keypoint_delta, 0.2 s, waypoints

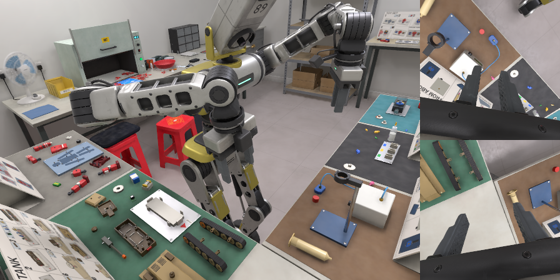R 37 363 482, 14 98 11, 75 -18 64, 66. L 338 316 682, -1 100 6, 16 -6 99, 26. Base. Camera 669, -4 51 86, 100 8 0

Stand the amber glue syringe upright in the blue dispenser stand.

R496526499517503509521490500 L511514501489498506506500505
